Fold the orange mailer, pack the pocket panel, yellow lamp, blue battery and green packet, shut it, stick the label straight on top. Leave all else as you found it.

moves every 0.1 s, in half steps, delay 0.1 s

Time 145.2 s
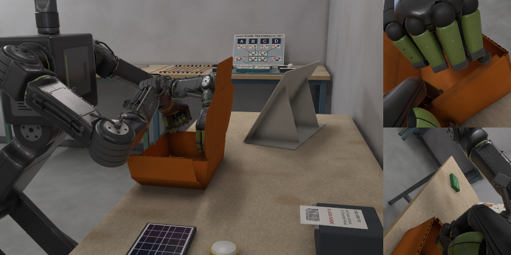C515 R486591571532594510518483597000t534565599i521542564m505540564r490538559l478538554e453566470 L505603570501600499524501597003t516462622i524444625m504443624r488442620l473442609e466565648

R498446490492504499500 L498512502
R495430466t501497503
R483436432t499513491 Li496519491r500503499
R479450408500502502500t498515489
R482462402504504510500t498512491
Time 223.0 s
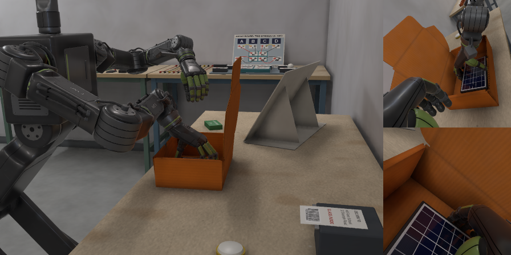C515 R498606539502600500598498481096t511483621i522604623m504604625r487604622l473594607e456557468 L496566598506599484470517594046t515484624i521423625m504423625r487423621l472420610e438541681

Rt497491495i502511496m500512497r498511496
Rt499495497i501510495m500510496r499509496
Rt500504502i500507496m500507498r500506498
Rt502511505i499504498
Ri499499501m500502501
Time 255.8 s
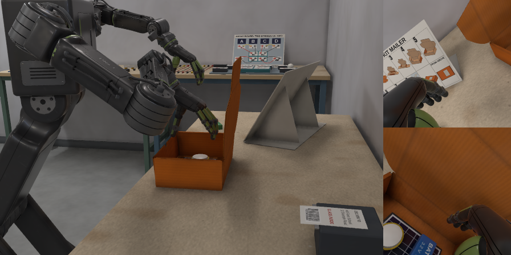C515 R497577527500600500599500487096t515490624i521603625m504604625r487605622l472604603e476544456 L492557630500600500404500528091t515507624i521400626m504400625r487400622l473403606e402491670

R489472422500468500500 L551546570500468500500
R499484420500466502500 L551548570500468498500
R507488420500466502500 L551550572502470498500
R509488414500466500500 L553550572502470500500
R507488410502466500500 L553548572500468500500
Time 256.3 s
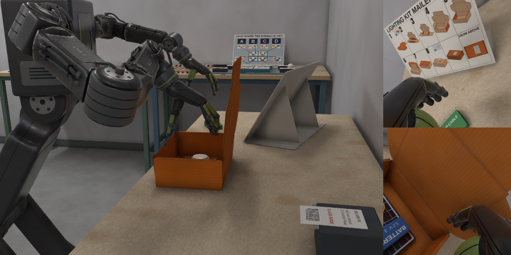C515 R497571506500600500598500518096t515490624i521603625m504604625r487605622l472604603e463532428 L506571649499600500400499500091t515507624i521400626m504400625r487400622l473403606e410504671

R496488406502468500500 L551548570502468498500
R482488403500468500500 L547544566502472498500
R468488409500468500500 L528526539502482498500
R453488414500470500500 L510506512
R435488427502470500500
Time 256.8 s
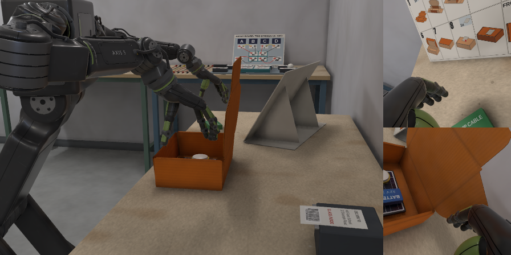C515 R493568481500600500588500547096t515490624i521603625m504604625r487605622l472604603e433513406 L517582664499600500403499478091t515507624i521400626m504400625r487400622l473403606e419519669

R428490445502470500500
R453494470500482500500 L500498500
R482498489
hold
hold
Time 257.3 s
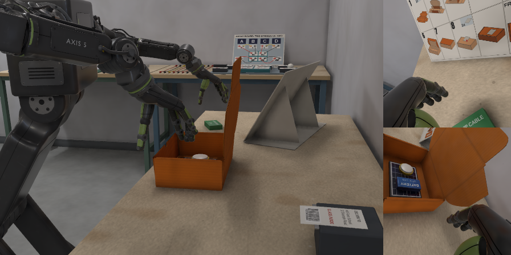C515 R481566471500600500580500560096t515490624i521603625m504604625r487605622l472604603e411498403 L517582664500600500403500477091t515507624i521400626m504400625r487400622l473403606e419520669

hold
hold
L496496498
L496496498
hold
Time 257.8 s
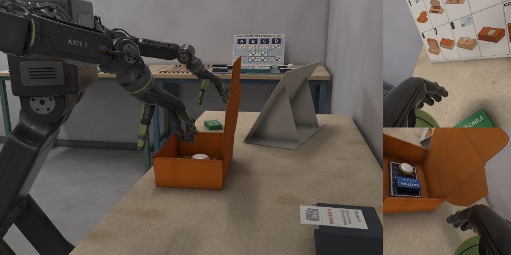C515 R481566471500600500580500560096t515490624i521603625m504604625r487605622l472604603e411498403 L517582664500600500403500478091t515507624i521400626m504400625r487400622l473403606e419520669

hold
L498534496
L498572496498500500500
L500588496
L500584498
L498572498
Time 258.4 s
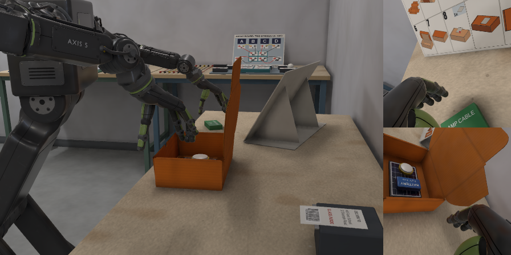C515 R481566471500600500580500560096t515490624i521603625m504604625r487605622l472604603e411498403 L517594664500600499403500478091t515507624i521400626m504400625r487400622l473403606e421525667

L498554500
L498530500
hold
hold
hold
